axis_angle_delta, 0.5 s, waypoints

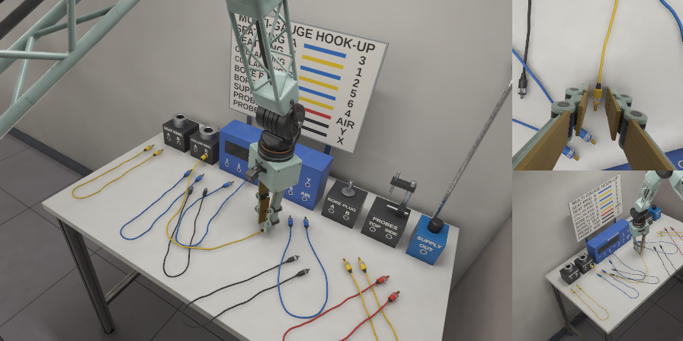R 813 -106 47, 0 0 -100, 45 89 0, 27. Base. Camera 193 -384 754, 70 37 -62, 52 -85 8

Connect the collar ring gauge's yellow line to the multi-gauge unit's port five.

position: -0.2 0.1 -2.1; rotation: 0.14 -0.99 -0.09 0.2
base: 0.0 0.0 0.0
